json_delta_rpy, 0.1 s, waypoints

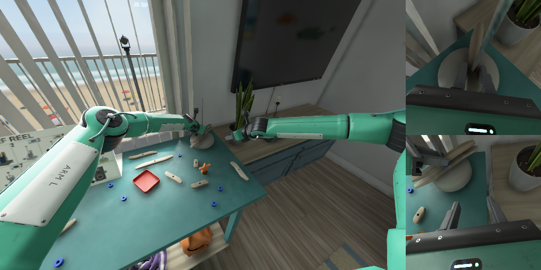R 731 -236 139, 65 31 -69, 43 -90 0, 52. L 857 -85 94, 58 -42 -70, -58 -81 0, 24. Base. Head -7 36. Camera 156 1 600, 79 -10 -60, -12 -99 1

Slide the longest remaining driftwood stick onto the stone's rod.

{"right": {"position": {"x": 0.3, "y": -0.4, "z": -0.5}, "rotation": {"roll": 0.4, "pitch": 0.0, "yaw": -0.2}}, "left": {"position": {"x": -0.8, "y": -0.8, "z": 0.2}, "rotation": {"roll": 0.2, "pitch": 0.1, "yaw": 0.4}, "grip": 0.47}, "base": {"forward": -0.2, "left": -0.5, "turn_left": 0.0}}
